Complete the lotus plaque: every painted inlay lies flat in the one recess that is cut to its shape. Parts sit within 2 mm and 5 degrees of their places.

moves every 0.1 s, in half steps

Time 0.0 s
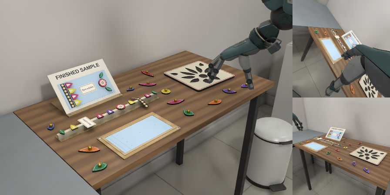C528 R561602469500600500410500543096t515488623i521606624m504606625e551471478

Rt504500500i500499500m500499500
Rt520511500i500498500m500484500
Rt520521502i501484504m500479501
Rt514538501i502479503m499484502
Rt507537499i502478503m500480497
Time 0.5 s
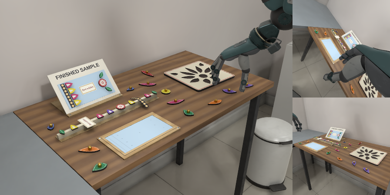C528 R561602469500600500410500543055t536517626i523587628m504586627e551471478

Rt505536495i500478500m500480496
Rt505524495i499479498m501480495
Rt506513495i498479496m501482492
Rt506506497i498480494m501482491
Rt507502498i499482494m500484490
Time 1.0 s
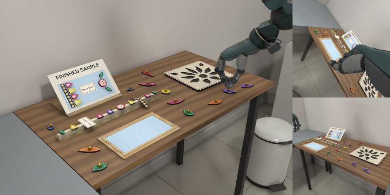C528 R561602469500600500410500543000t545547619i521554623m505554615e551471478

Rt507501498i499488495m500485489
Rm501486487
Rm500488487
Rm500489486
Rm500491485 B503500503
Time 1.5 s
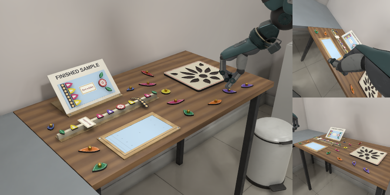C528 R561602469500600500410500543000t551547617i520545619m505533594e551471478

Rm500493486 B512500511
Rm500497489 B525500522
Rm500500492 B538501533
Rm500502494 B549502542
Rm500502494 B557503549
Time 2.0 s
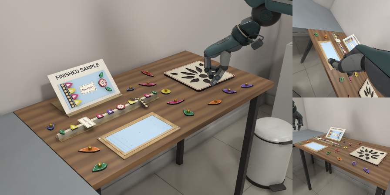C528 R548602476500600500406500533000t551547617i520545619m505530578e539471483

R499500498m500503494 B563503553
Rm500503495 B566503556
Rm500503495 B567503557
Rm500504495 B566504557
Rm500504495 B561503553
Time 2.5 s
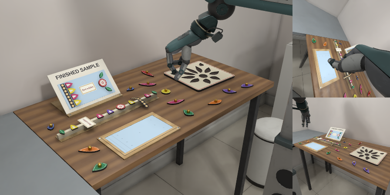C528 R520602486500600499401500513000t551547617i520545619m505535569e510471491

Rm500504496 B554503546
Rm500504496 B545502538
B535501529
B522501517
B509501508
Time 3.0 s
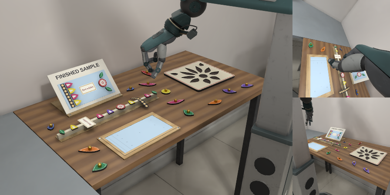C528 R504602489500600499400500502000t551547617i520545619m505540564e492471493

hold
R504498500
hold
hold
hold
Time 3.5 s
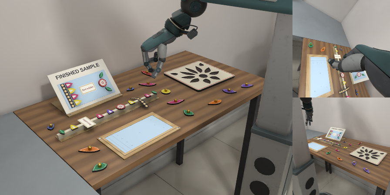C528 R505602489500600500400500502000t551547617i520545619m505540564e492471493

hold
hold
hold
hold
R500504500 B500500500
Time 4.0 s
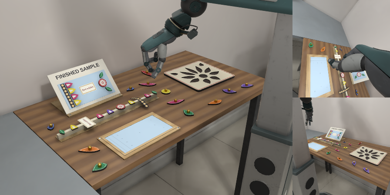C528 R505602489500600500400500502000t551547617i520545619m505540564e492471493

R500514500e500514500
R500528500e500528500
R500542500e500542500
R500552500e497554499
R500552500e497554499
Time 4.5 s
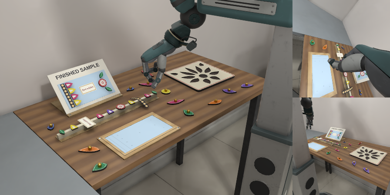C528 R505612489500600500400500502000t551547617i520545619m505540564e491480493

R501546502e498546501
R501540502e500540500
R500540500e500540500
R500538500e502538499
R500542500e500542500
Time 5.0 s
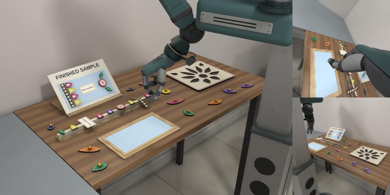C528 R505623489500600500400500502000t551547617i520545619m505540564e491491493

R500540500e500542500
R500536500e500536500
R500534500e502532499
R500526500e504524500
R500514500e504512500
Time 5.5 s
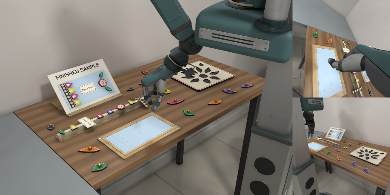C528 R505631489500600500400500502000t551547617i520545619m505540564e491500493

hold
hold
hold
hold
R502502503499502498500
R502504508500504496500
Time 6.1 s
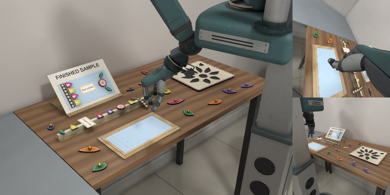C528 R505631489500600500400500503000t551547617i520545619m505540564e492501493

R501508518500508491500
R501512531498514485500
R504516548495524475500
R510516563494530469500
R515508576492536465500
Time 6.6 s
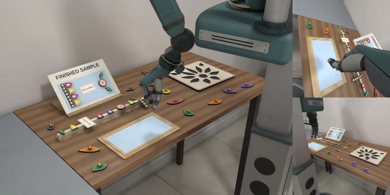C528 R506635498517598495403517518000t551547617i520545619m505540564e494496504

R524498583489540465500
R539484590487546464500
R555476595486552467500
R576478590484556472500
R594488578486558478500
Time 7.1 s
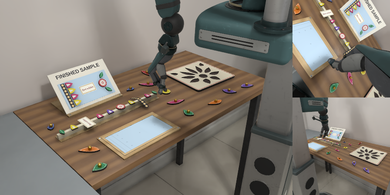C528 R518631518537588471428547551000t551547617i520545619m505540564e509484529

R605500556487556484500
R606510537489552488500
R590514518491544491500
R570514507492534493500
R543510499495520496500
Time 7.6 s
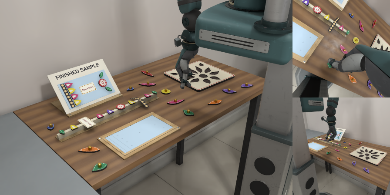C528 R541633526529581448460559570000t551547617i520545619m505540564e527488552

R521504497499510498500
hold
R502500499500500500500
hold
hold
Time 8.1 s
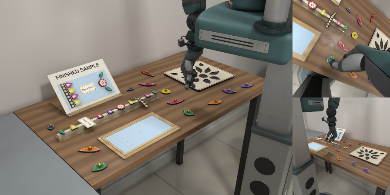C528 R544633525527580446464560571000t551547617i520545619m505540564e530489555

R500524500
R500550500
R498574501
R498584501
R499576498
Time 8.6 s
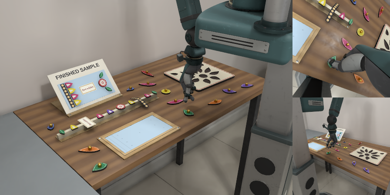C528 R544649525528580446464560571000t551547617i520545619m505540564e526504559

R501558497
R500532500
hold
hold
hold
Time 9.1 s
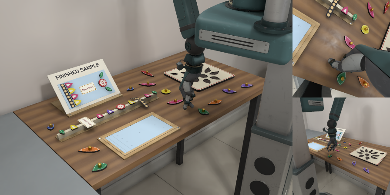C528 R544654525527580447464560571000t551547617i520545619m505540564e525513561

hold
hold
R512496500500498500500
R527494503500494500500
R552496510500488500500
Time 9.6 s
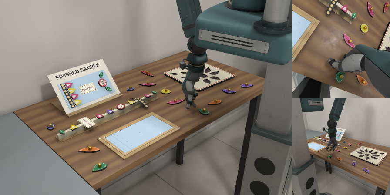C528 R548654526529580447462560570000t551547617i520545619m505540564e528513562

R569498512500486500500
R560502510500488500500
R540504505
R518504504500496500500
hold
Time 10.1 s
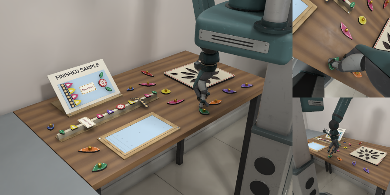C528 R559654528533580450456560567000t551547617i520545619m505540564e545514571

hold
hold
R502510499t500499500
R502520499
R503524501
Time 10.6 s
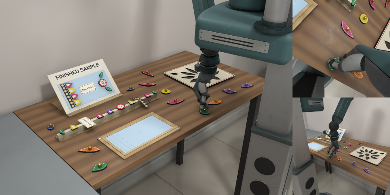C528 R559657528533580450456560567000t551547617i520545619m505540564e546517571

R501522502t500499500
R500514500t500499500
Rt500499500
R500500500t500499500
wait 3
R500502500
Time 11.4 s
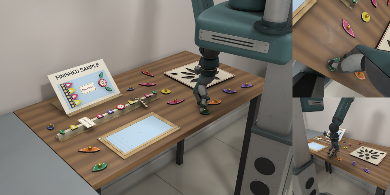C528 R559659528533580450456560567000t551545617i520545619m505540564e546520572

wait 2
Ri500502501
Rt500499500
Rt498499501
hold
Rt497501501
Rt497501501
Rt497500501
Rt497499501
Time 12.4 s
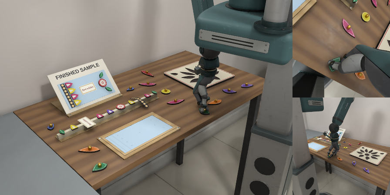C528 R559659528533580450456560567000t548544619i520545619m505540564e546520572

hold
Rt498501501
Rt498503500
hold
hold
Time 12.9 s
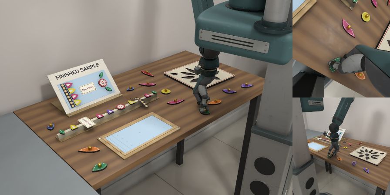C528 R559659528533580450456560567000t546544620i520545619m505540564e546520572

R499484503500506500500
R500468509500514500500
R501458522500534500500i500499500
R502460536500554500500
R502476552500574500500i500498499
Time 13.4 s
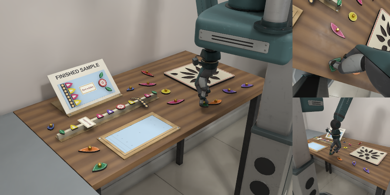C528 R559652532520580444473560575000t546546619i520546620m505540564e551510572

R502492565500588500500
R505500575500594500500t499501500i500500499
R508500580500596500500i500501500
R513500580500594500500
R516500578500592500500
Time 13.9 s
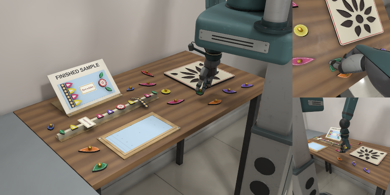C528 R559651551472580446537560571000t546546619i520546619m505540564e564505574

R520500576500592500500
R523500574500590500500
R528500571500590500500
R532500569500590500500
R535500570500588500500
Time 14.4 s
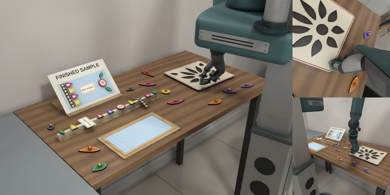C528 R564651571442580483577560522000t546546619i520546619m505540564e573503574

R537500571502586499500
R539500570502586499500
R540500567500584500500
R535504558500572500500
R530508545500558500500
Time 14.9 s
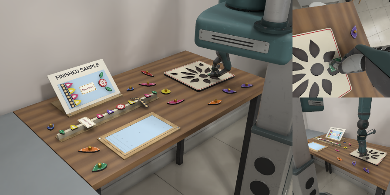C528 R574651590446580526571560464000t546546619i520546619m505540564e579504574

R519510530500538500500
R512510516502520499500
hold
hold
R499500498500500500500
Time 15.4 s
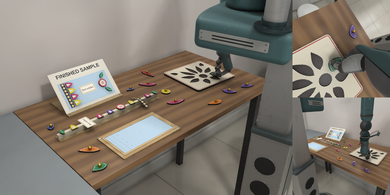C528 R577653595452580536564560452000t546546619i520546619m505540564e581506574

hold
R500502500
R498512501500494500500
R498520501500488500500
R498522501500490500500
R499516503
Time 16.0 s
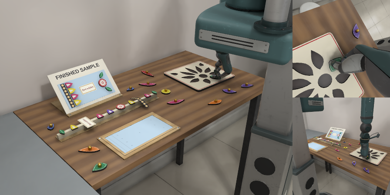C528 R577657595450580533566560456000t546546619i520546619m505540564e581510575

R499510498500498500500
R499506498
hold
Ri500499500
hold
hold
Rt501501499
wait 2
Rt501501500i500501501
hold
Rt501501500i500501500
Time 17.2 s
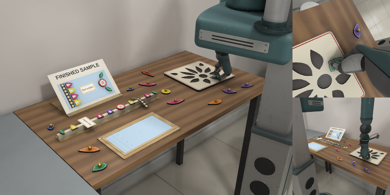C528 R577658595450580533567560456000t548545619i520545619m505540564e581511575

Rt501501499
Rt501501499
Rt501501499
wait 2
Rt512502495i501502501
R499500498
Rt511502495i502502502
Rt501500500
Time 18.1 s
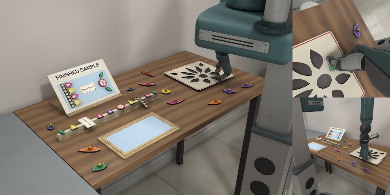C528 R577658595450580533567560456000t560547614i521545619m505540564e581511575

Rt497499502i501503503
Rt495499502i499503502
Rt497500501i499504501
R500500500i498504500
Ri498505499
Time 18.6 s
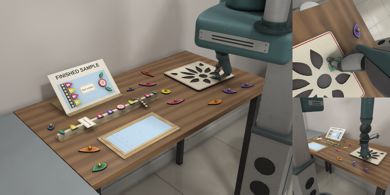C528 R577658595450580533567560456000t556547616i520546620m505540564e581511575

Ri499504499
Ri501502500
Ri502500502
R500498500i501495501
R500490500i500492499
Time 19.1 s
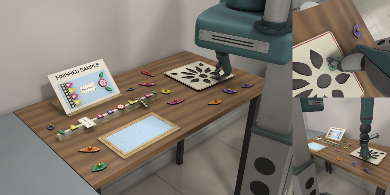C528 R577657595450580533567560456000t556547616i521546620m505540564e581511575

R499482498500502500500i500495500
R501478493500506500500i500501500
R503480485500514500500i500504501
R509488463500532500500
R513496438500554500500
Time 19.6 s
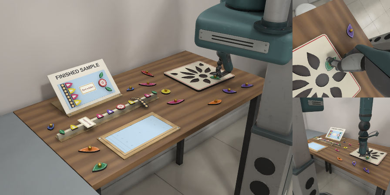C528 R578653591454580539561560449000t556547616i521544620m505540564e581506574

R520500413500572500500
R521500403500580500500
R520502409500574500500
R515506425498560501500
R509508454498538501500
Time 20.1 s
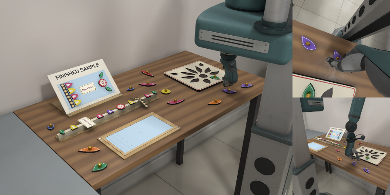C528 R584653570486580559519560423000t556547616i521545620m505540564e584507574

R503506477498520501500
hold
R501500497
hold
R500500500
Rt494501502
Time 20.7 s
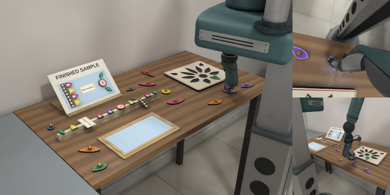C528 R584654567491580559512560421000t556547616i521545620m505540564e584508574

hold
Rt496500501
hold
hold
hold
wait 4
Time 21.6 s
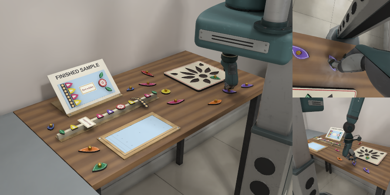C528 R584654567491580559512560421000t551547617i521545620m505540564e584508574

R500512500t500499500i500501500
R500522500
R502524499t500499500
R501520497t500499500
R499512498t500499500
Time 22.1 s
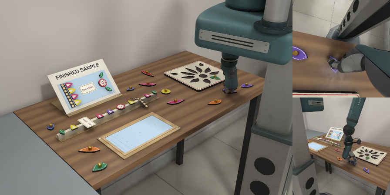C528 R585659567491580559512560421000t551546617i521545620m505540564e584513575

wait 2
Ri499500500
Rt497500501i500499500
R500502500
hold
Rt497500501i500501500
Rt498499501i500501500
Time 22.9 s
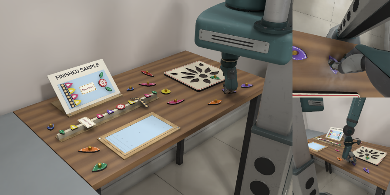C528 R584659567491580559512560421000t548545618i520544619m505540564e584513575

R500500500t498499501
Rt498501500
Rt498502500
Rt498503500
hold
Rt498503500
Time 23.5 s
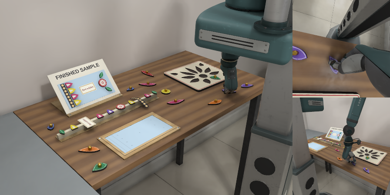C528 R584659567491580559512560421000t546545619i520545619m505540564e584513575

Rt498502500
hold
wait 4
R499484507500496500500
R500468516500490500500
R497460540500476500500
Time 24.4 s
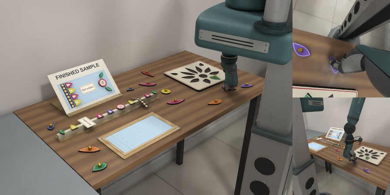C528 R584655569488580559516560422000t546546619i520545619m505540564e584510574

R496464566500462500500
R493476593500446500500
R493490610500436500500t499500500
R491498615502430499500
R491500611502432499500
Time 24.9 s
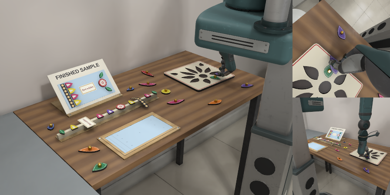C528 R581651594460580545554560441000t546546619i520545619m505540564e583504573

R494504595500440500500
R495508576500452500500
R498510549502468499500
R498510524502484499500
R499506507502494499500
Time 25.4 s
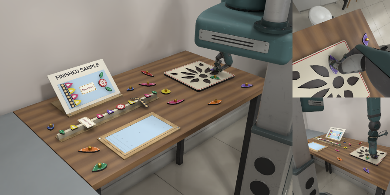C528 R580653608448580530569560460000t546546619i520545619m505540564e582509574

hold
R500500500
hold
R500500500500500500500
R502510499500494500500
R503520501500488500500
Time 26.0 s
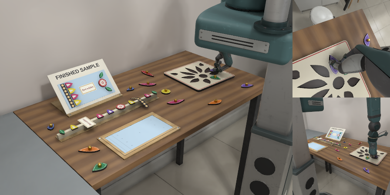C528 R580654608447580528571560463000t546547619i520545619m505540564e583510575

R503522501500490500500
R501516502
R499510498
R499506498
hold
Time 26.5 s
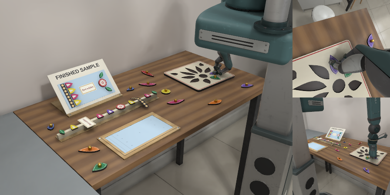C528 R580658608446580527572560465000t546546619i520545619m505540564e583514575

hold
Rt501500500
hold
hold
Rt501501499
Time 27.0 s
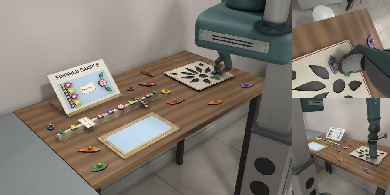C528 R580658608446580527572560465000t547546619i520545619m505540564e583514575

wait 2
Rt501500500
hold
Rt501500500
hold
Rt501500499
hold
Rt507501497
R499498498
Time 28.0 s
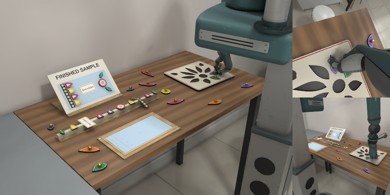C528 R580658608446580527572560465000t553547616i520545619m505540564e583514575

R499494498
R500488500
R500482500
R499480494500496500500
R496480481500490500500
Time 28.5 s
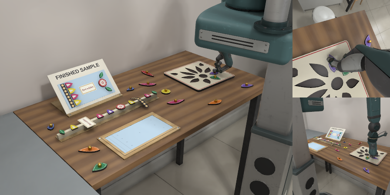C528 R580654607445580526572560467000t556547615i520545619m505540564e583511575

R492488457500472500500
R488496429500454500500
R484500397500438500500
R483500376500426500500
R484500365500418500500
